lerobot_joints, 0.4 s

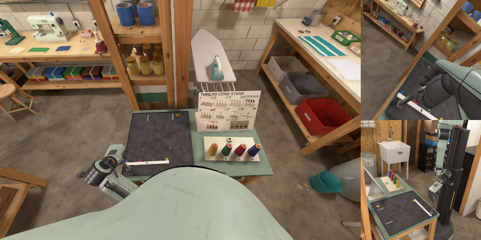R joints -73 -1 119 -33 -94 48, 308 392 994, 5 2 -100, 96 26 6, 0, tips 19 40 148, 23 67 150, 8 52 85, -14 48 76. Torso joints 777. Base. Head 12 54. Camera 101 15 1747, 57 12 -81, 20 -98 0
{"j1.pos": -73.0, "j2.pos": -0.6, "j3.pos": 119.4, "j4.pos": -33.0, "j5.pos": -93.5, "j6.pos": 48.1, "grip.pos": 0, "thumb_x.pos": 19.1, "thumb_y.pos": 39.9, "thumb_z.pos": 148.1, "index_x.pos": 23.0, "index_y.pos": 67.3, "index_z.pos": 150.0, "middle_x.pos": 8.0, "middle_y.pos": 51.6, "middle_z.pos": 85.3, "ring_x.pos": -13.5, "ring_y.pos": 48.2, "ring_z.pos": 75.6, "t1.pos": 777.1, "forward.pos": 0.0, "left.pos": 0.0, "turn_left.pos": 0.0, "pan.pos": 11.5, "tilt.pos": 54.4}

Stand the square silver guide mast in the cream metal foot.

{"j1.pos": -68.6, "j2.pos": -0.1, "j3.pos": 127.2, "j4.pos": -31.5, "j5.pos": -99.2, "j6.pos": 40.8, "grip.pos": 0, "thumb_x.pos": 21.2, "thumb_y.pos": 53.1, "thumb_z.pos": 143.9, "index_x.pos": 24.7, "index_y.pos": 54.7, "index_z.pos": 145.4, "middle_x.pos": 8.0, "middle_y.pos": 51.7, "middle_z.pos": 78.5, "ring_x.pos": -13.5, "ring_y.pos": 49.3, "ring_z.pos": 70.6, "t1.pos": 777.2, "forward.pos": 0.0, "left.pos": 0.0, "turn_left.pos": 0.0, "pan.pos": 11.5, "tilt.pos": 54.4}
